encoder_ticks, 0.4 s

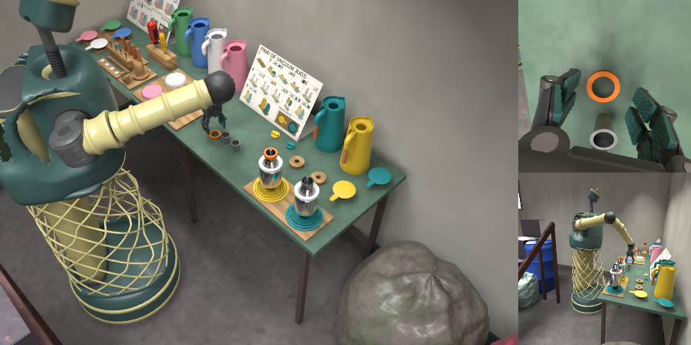R joints 104 -4 54 101 -81 -51 -15, 568 226 62, 1 0 -100, 93 37 1, 72. Torso joints 698. Base. Camera 471 -1505 1665, 12 65 -75, 98 -19 -1
3230,2001,2659,3193,1124,1462,1881,72,698,0,0,2048

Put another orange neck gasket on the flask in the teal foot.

3230,2003,2657,3195,1123,1464,1880,72,698,0,0,2048
